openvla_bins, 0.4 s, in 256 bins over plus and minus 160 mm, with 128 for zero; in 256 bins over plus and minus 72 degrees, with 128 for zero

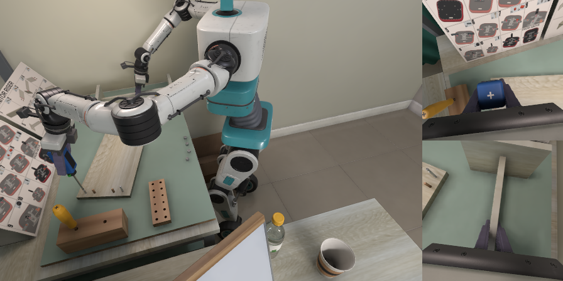R -413 -225 1322, -30 75 59, -27 -66 70, 16. L -484 84 787, -27 73 63, -11 -68 73, 42. Base. Camera 1534, -4 -72 -69

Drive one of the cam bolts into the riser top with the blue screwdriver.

128 128 128 128 128 128 0 128 126 126 128 128 128 64 128 128 128
